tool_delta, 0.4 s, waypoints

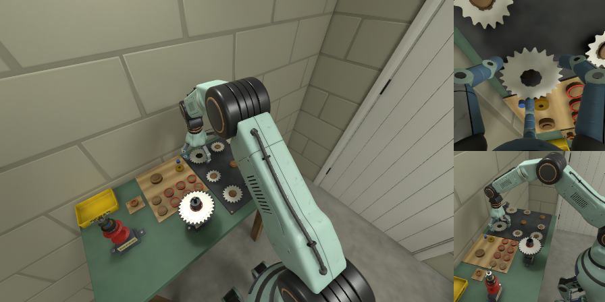R -131 601 567, 0 100 0, -23 0 -97, 93, tips 0 -52 146, 49 28 146, -48 29 147. Base. Camera 645, 0 71 70, 100 0 0

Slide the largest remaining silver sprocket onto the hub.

R549624409497496495486t500505500i495497500m505496500
